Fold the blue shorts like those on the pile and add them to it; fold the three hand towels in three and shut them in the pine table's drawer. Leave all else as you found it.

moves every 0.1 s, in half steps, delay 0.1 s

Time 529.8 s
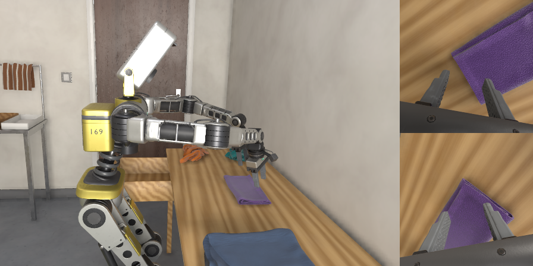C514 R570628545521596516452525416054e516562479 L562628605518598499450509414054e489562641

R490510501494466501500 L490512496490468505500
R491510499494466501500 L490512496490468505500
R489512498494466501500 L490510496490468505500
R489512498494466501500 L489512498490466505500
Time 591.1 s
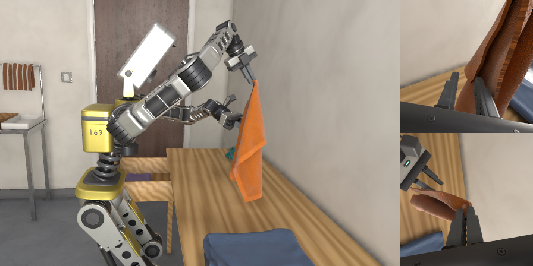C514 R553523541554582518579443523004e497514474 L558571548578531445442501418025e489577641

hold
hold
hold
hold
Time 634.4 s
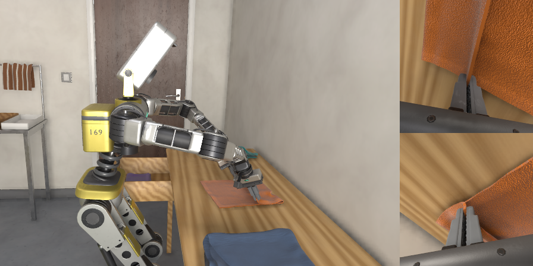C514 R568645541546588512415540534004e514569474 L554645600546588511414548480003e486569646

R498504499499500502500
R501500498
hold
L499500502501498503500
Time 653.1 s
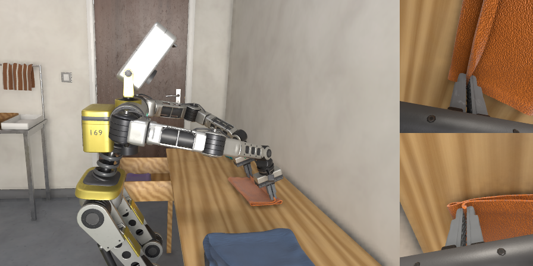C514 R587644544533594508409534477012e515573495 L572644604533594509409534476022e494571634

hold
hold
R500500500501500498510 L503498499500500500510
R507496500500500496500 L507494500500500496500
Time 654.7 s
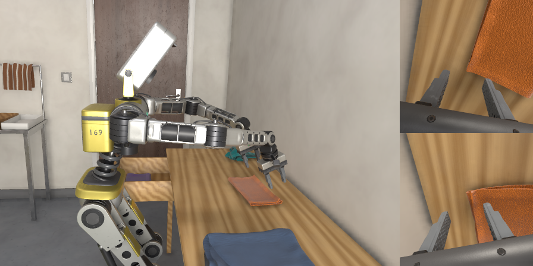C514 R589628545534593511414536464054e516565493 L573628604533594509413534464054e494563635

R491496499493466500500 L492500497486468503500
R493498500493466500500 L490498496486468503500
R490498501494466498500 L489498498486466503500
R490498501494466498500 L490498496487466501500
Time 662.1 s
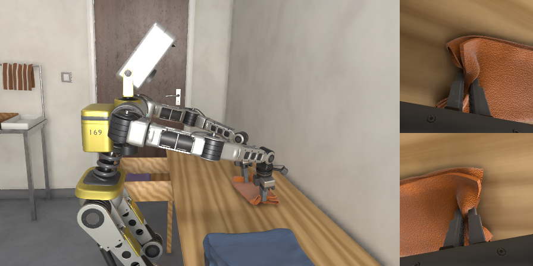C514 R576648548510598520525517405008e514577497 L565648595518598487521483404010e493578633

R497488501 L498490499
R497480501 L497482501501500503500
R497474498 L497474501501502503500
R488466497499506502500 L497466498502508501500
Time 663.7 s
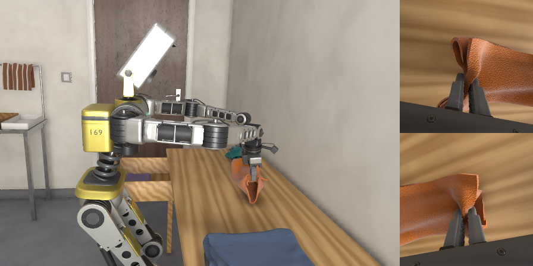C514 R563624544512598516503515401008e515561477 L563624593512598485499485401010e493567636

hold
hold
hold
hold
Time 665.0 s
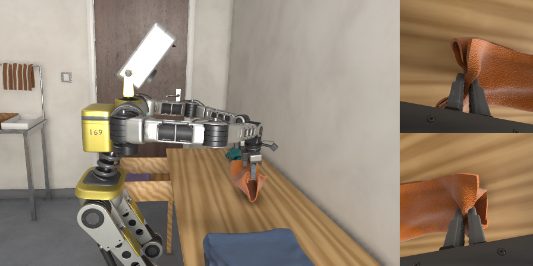C514 R563621548510598516509515402008e515560481 L560628594512598486505485401010e492569638

R497478527501488503500 L485528502500488500500
R496480526499488502500 L486528503499488502500
R497490524 L489530502499492502500
R497500519500498500500 L492532502
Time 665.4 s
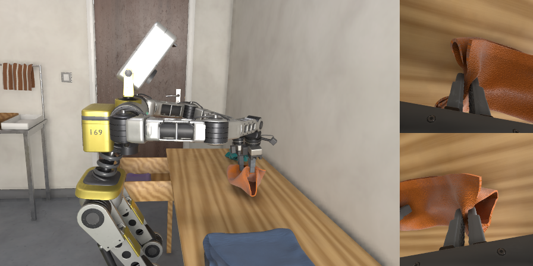C514 R562617554508598517516515403008e516559486 L557634594512598486513484402010e490572640

R497506519 L494532501500498500500
R497506519 L496532500
R496506521 L496532500500498500500
R497506519 L494532501
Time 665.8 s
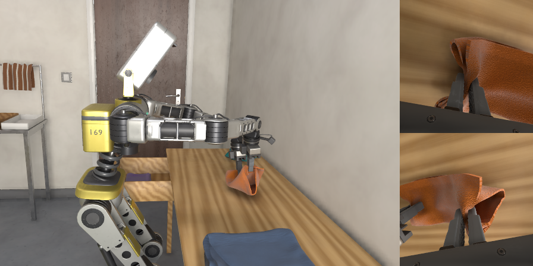C514 R561618558508598517516516403008e516559489 L556641594512598486513484402010e490575640

R497506519500498500500 L494534501
R498506518 L496530502
R500510504 L497520501
R500516493
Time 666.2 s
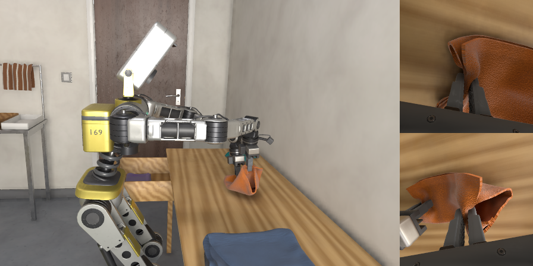C514 R561620561507598517517515403008e516560492 L555647594512598486513484402010e489578640

R502520485
R502522485
R502522485
R502520485 L500502500
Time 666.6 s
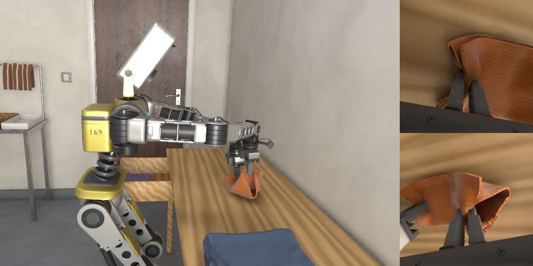C514 R561624558507598517517516403008e516563490 L555647594512598486513484402010e489578640

R501520487
R503518488
R503512492
hold
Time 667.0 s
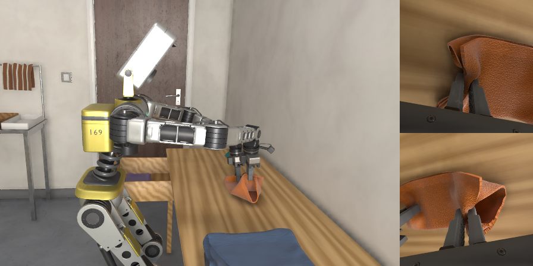C514 R561628555507598517517516403008e516564488 L555647594512598486513484402010e489578640

hold
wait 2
R502506494
R501514487
R502520482
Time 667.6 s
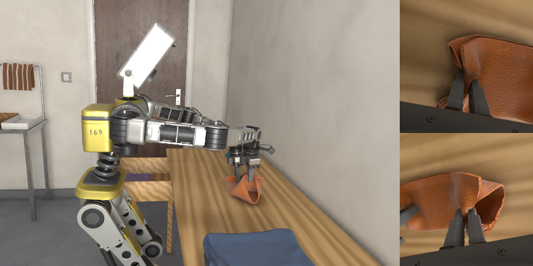C514 R562629554507598517517516403008e516565487 L555647594512598486513484402010e489578640

R502520485
R502520485
R502520485
R503520488
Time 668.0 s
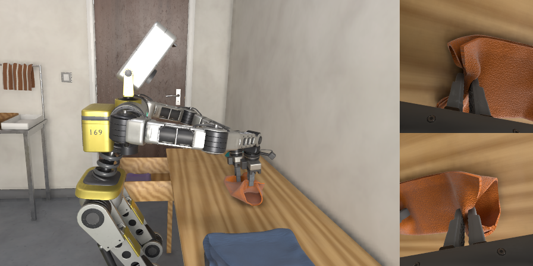C514 R562634551507598517517516403008e515567484 L555647594512598486513484402010e489578640

R502520489
R502520489
R501522491
R503522492
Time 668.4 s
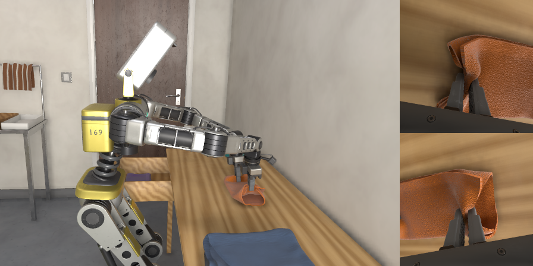C514 R562639548507598517517516403008e515569483 L555647594512598486513484402010e489578640

R503518492
R502512494
hold
hold
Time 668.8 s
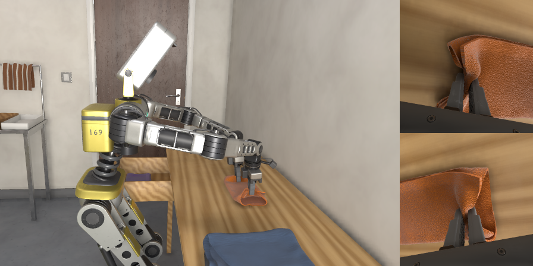C514 R563641547507598517517516403008e515571483 L555647594512598486513484402010e489578640

hold
R500506500501500498500
R501512498
R500516496
R500516496502500501500
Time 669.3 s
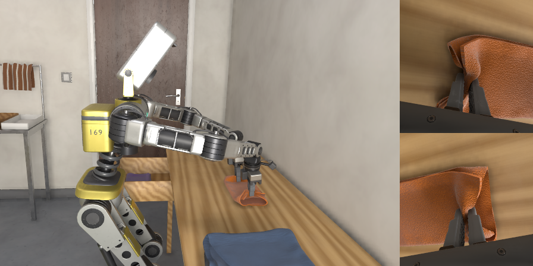C514 R563643547508598517517516403008e515572482 L555647594512598486513484402010e489578640

R500516496
R500514496503500499528
R500508496
R501502491
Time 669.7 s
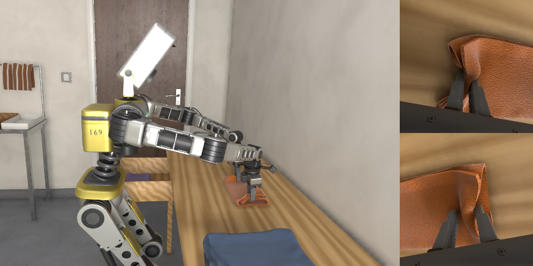C514 R563646546508598519517518403036e514574481 L555647594512598486513484402010e489578640

R504500490
R504498490500500500530
R502498489
R501498487
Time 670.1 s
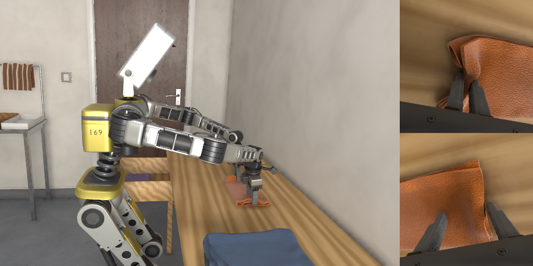C514 R563645544508598519517518403066e514573480 L555647594512598486513484402010e489578640

R501498487
R502498489
R502498494
hold
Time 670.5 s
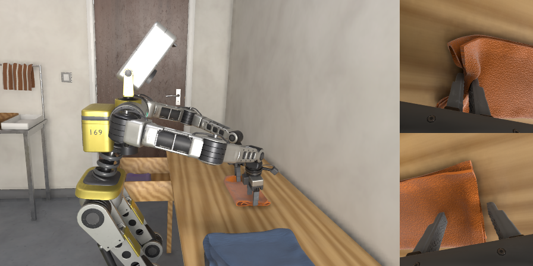C514 R564645541508598519517518403066e514573478 L555647594512598486513484402010e489578640

hold
hold
R499506502
R497512505499500502500
R497514505
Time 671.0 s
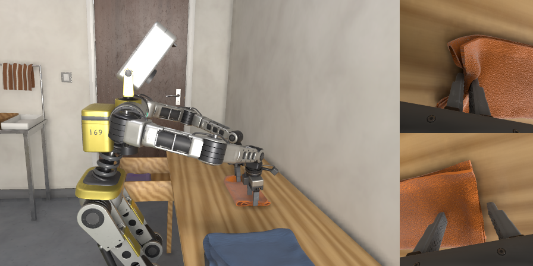C514 R563646542508598519517517403066e514574478 L555647594512598486513484402010e489578640

R497512505
R499508502
hold
hold
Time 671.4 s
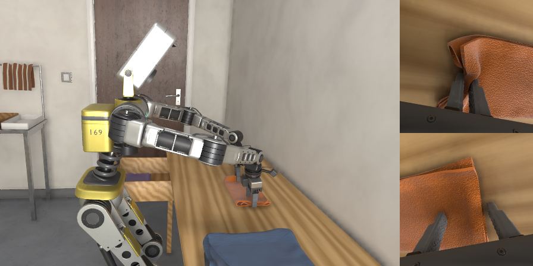C514 R563648542508598519517517403066e514574479 L555647594512598486513484402010e489578640

hold
R500504500
R502508501
R501508503
R501508503
R501510503500500500497
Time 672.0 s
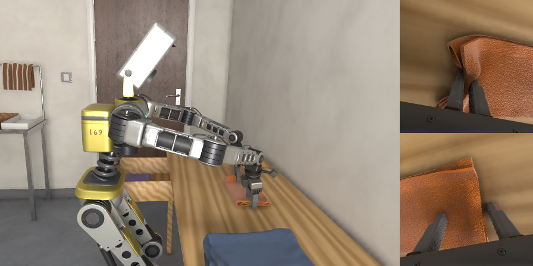C514 R563648542508598518516517403066e514575480 L555647594513598486513484402010e489578640

R501508503500500500497
hold
hold
hold
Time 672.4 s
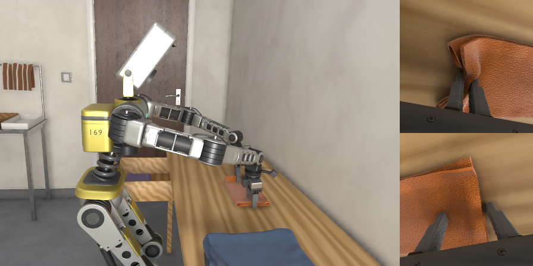C514 R563649542508598517516516403063e514575480 L555647594512598486513484402010e489578640

hold
R500508504
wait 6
R498506506503498499493
R499506509
R498506511502500501491
R499506513
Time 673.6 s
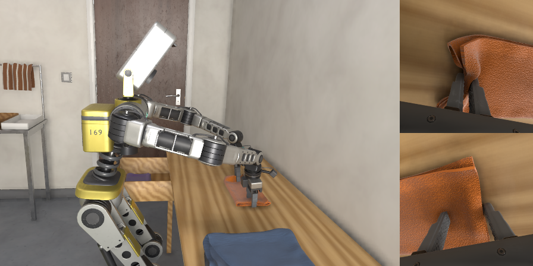C514 R563649543508598518516516403048e514575481 L555647594512598486513484402010e489578640

R498504511502500501490
R498504511503500499490
R499504509500500500493
R499504509500500500500
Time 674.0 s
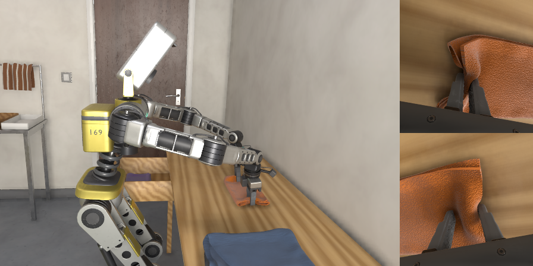C514 R563649546507598518516517403031e514575482 L555647594512598486513484402010e489578640

R499504509500500500490 L502504501500498500500
R499506509
R499506509500500500490
R498506511
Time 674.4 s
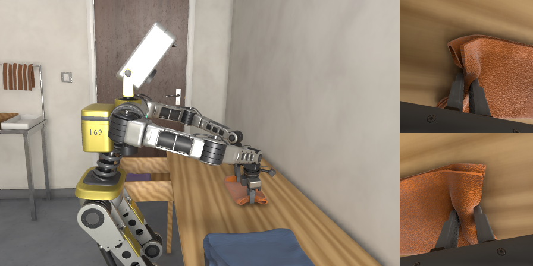C514 R563649547508598519516517403017e514575483 L555647594513598486514484402010e489578640

R497508508499500502492
R497506508
R498506506500500500494
R500506504500500500494
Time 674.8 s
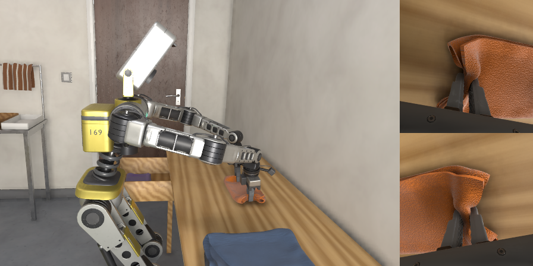C514 R562648549508598519516518403011e514575485 L555647594513598486514484402010e489578640

R499506502497500501495
R499506502497500501495
R499506502500500500495
hold
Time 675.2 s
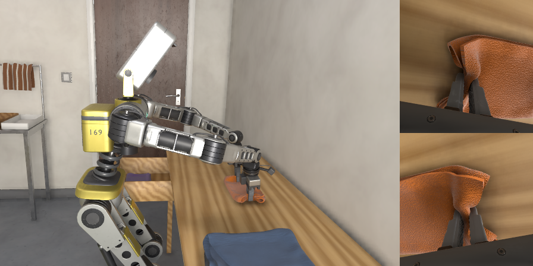C514 R562648549508598519516517403011e514575485 L555647594513598486514484402010e489578640

hold
R500496500 L500496500e502490501
R498486499 L500488500
R500480500 L500484500
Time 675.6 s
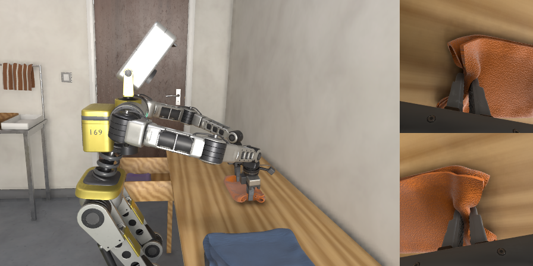C514 R562647549507598519516517403011e514574484 L555646594513598486514485402010e489577640

R500476500 L500482500499500502500
R497470498497502501500 L500474500500502500500
R493464496497506501500 L503466499500504500500
R492462495498508499500 L503462499500506500500
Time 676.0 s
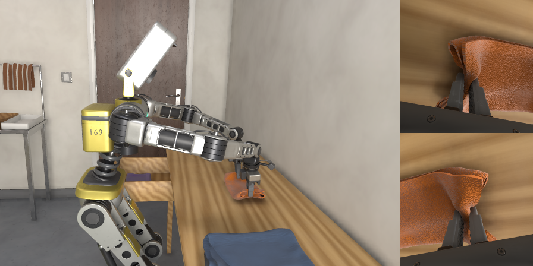C514 R561641549508598518515516402011e515571483 L555641594512598486512484402010e489574641

R494466494498506499500 L503466499500506500500
R495480497 L501478498
R498492499499502502500 L500492500500502500500
L500500500
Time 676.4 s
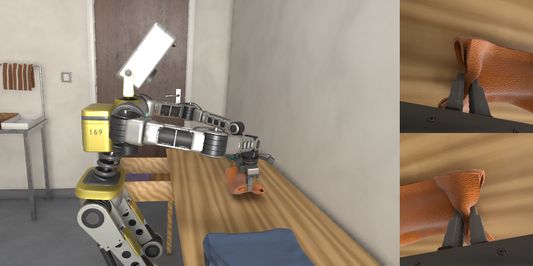C514 R560636548508598517512516402011e515568481 L556636594512598485509484402010e489572641

R500500500500502500500
hold
hold
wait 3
R489484495498510499500 L503484495502510501500
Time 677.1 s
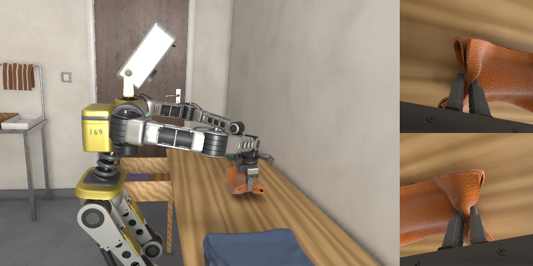C514 R560636548508598517512516402011e515568481 L556636594512598485509484402010e489572641

R475466491498520499500 L505468492503520499500
R469458490497524501500 L506458490503524499500
R469460492497524501500 L505460492503524499500
R469460492497526501500 L505462492503524499500
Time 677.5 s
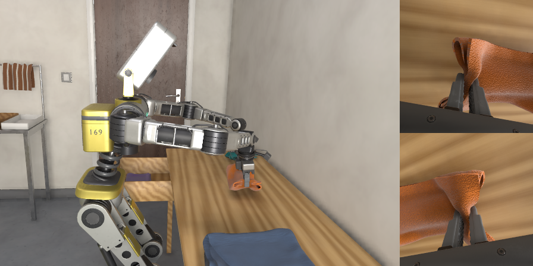C514 R554628546511598514496514401011e514563476 L557628592509598485493486401010e491569639

R468462491497526501500 L505462489501526498500
R462472492500528500500 L501472484500528500500
R456484495500530500500 L498484480502532501500e511488483
R453488496499532502500 L496488476503534499500e511488483
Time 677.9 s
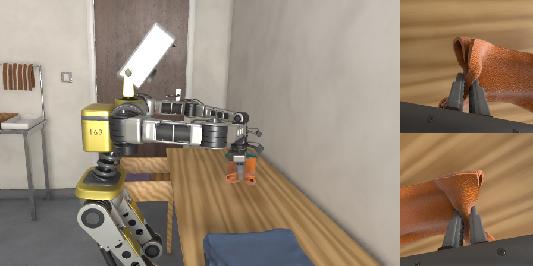C514 R546622545514598511477514404011e514558472 L557622589506599485473487405010e493566636

R451488495499534502500 L497488475501532498500e511488483
R450488497499534502500 L498488477500532500500e508494484
R450490497499532502500 L498488477500532500500
R451490495499532502500 L496490476502532501500
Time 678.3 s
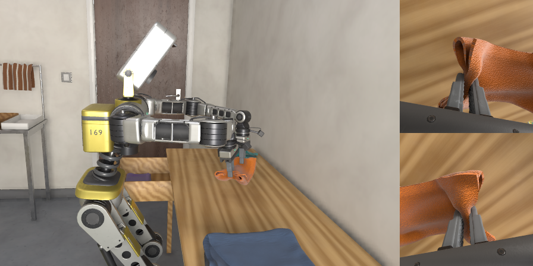C514 R537620544515599507457513411011e513556470 L557620584504599484454488412010e495565633

R453490499497532501500 L495490478503532499500
R457492515497532501500 L495492490501530498500
R461496532499530502500 L492496502501528498500
R463498540499528502500 L490498508501526498500
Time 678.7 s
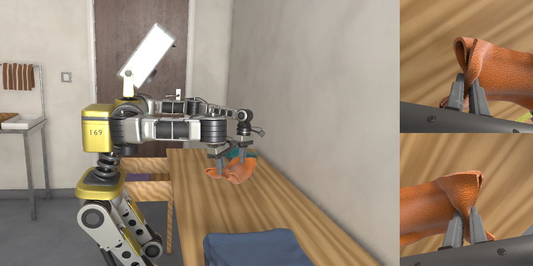C514 R527618545516599502438511422011e514554474 L556618581501599485436489424009e496564631

R463498540501528503500 L490498508501526498500
R464498538501528503500e506492546 L490498508501528498500
R464498538499528502500 L488498507500528500500
R465498540499526502500 L488498507500526500500
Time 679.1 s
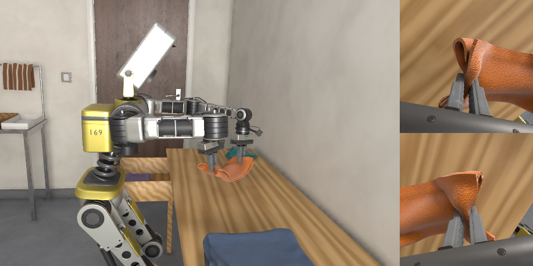C514 R519618554514599498424510436010e515553485 L554617583499599486422490438009e495564632

R464498541499526502500 L490498508501526498500
R463498540499528502500 L490498508503526499500
R465498537500526500500 L491498506503524499500
R479498522500516500500 L495498504501516498500
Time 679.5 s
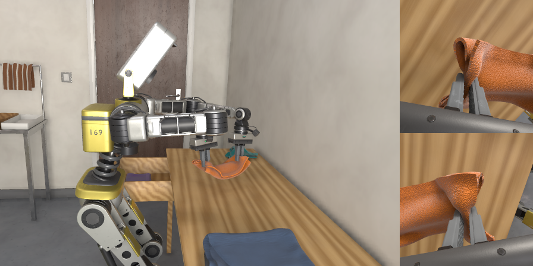C514 R511617563513599495413509452010e515553496 L552617584497599487412491454009e495564634

hold
L500500500500502500500
hold
R500500500500502500500
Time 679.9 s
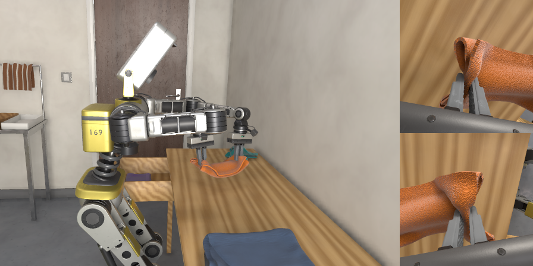C514 R509617564513599494411509456010e515553497 L551617585497599487410492458009e495564634

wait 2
B500500502
B500500508
B500500516
B500500525
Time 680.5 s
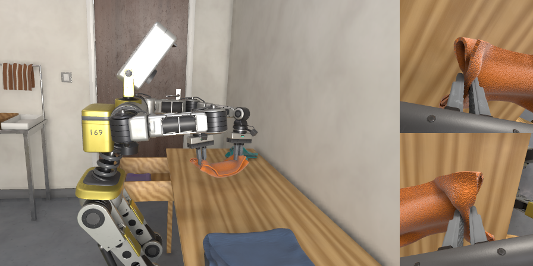C514 R509617566513599494412509454010e516553499 L550617588497599487411492456009e492564636

L499500502 B500500532
B500500540
R499500502 B500500547
L501500503 B500500553
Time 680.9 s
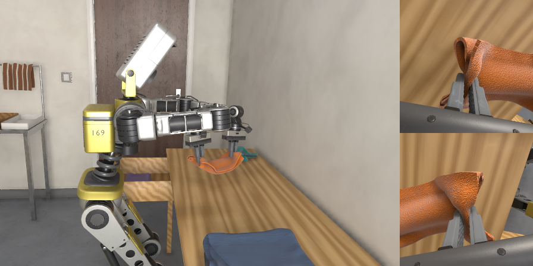C514 R505617578513599496418509443010e521553511 L543617605499599487417492445009e481564643

R497500501500498500500 L501500503500498500500 B500500559
L499500502 B500500565
B500500570
R500500500500498500500 L499500502500498500500 B500500574
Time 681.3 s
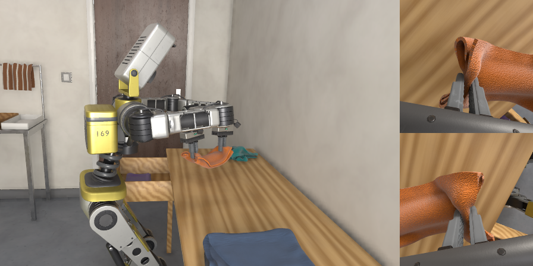C514 R497617592514599499430509429010e525553530 L530617625501599487428492431009e461564653

B500500577
B500500580
B500500582
B500500583
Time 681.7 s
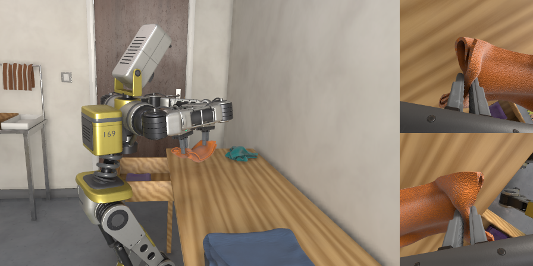C514 R484617608514599502449509415010e525553555 L508617648504599487447491416009e433564659

B500500583
B500500583
B500500581
B500500579
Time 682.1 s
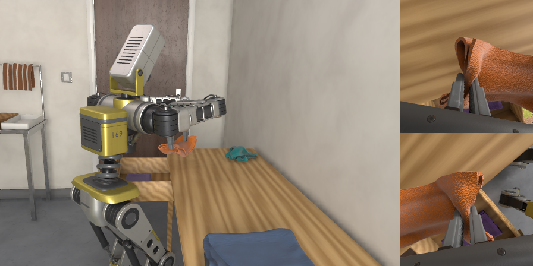C514 R466617622513599505472509405010e519553580 L479617666507599489470491405009e404564658

B500500577
B500500573
B500500569
B500500564
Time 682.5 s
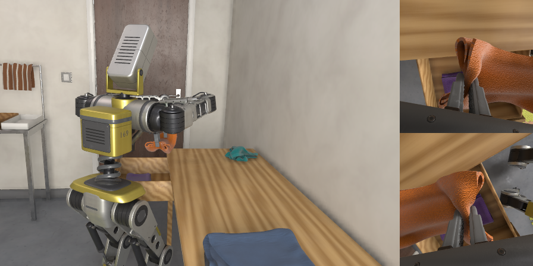C514 R447617629512599508493509401010e509553601 L450617676509599491491491401009e379564651

B500500558
B500500551
L503498499 B500500545
B500500538
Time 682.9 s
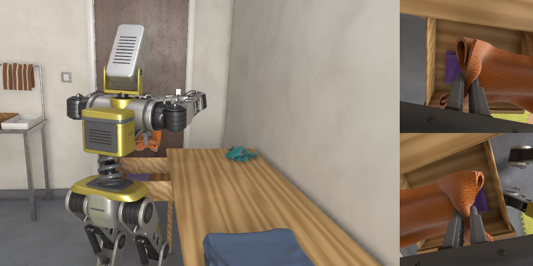C514 R433617632510599510509509401010e498553614 L429617678511599492507491401009e363564643

L502500501 B500500531
B500500523
B500500515
R503500499 L503500499
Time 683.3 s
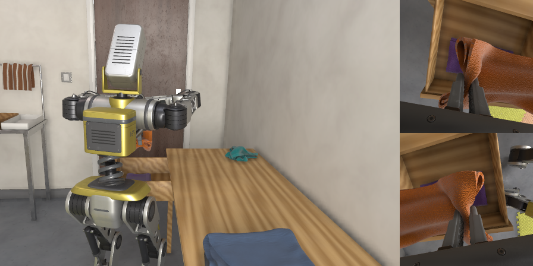C514 R427617633509599511517509402010e493553619 L419617679511599493515491401009e356564638

hold
hold
hold
hold
hold
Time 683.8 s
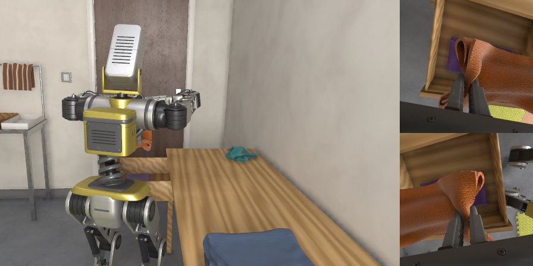C514 R427617633509599511517509402010e493553619 L420617678511599493515491401009e356564638

hold
R500532500 L500532500
R500564500 L502564501
R500578500 L502580501
R500576500 L502578501
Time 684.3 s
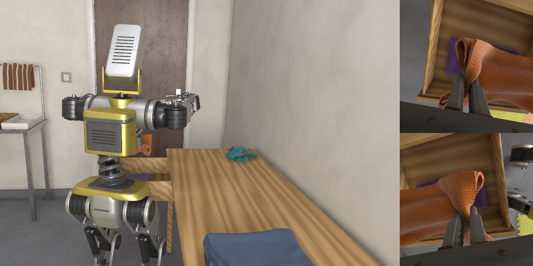C514 R427628633509599510517509402010e492559620 L420628679511599493515491401009e357570638

R500576500 L502578501
R502576501500500500500 L502576501501500498500
R500576500 L502576501e512530496
R500574500 L500574500
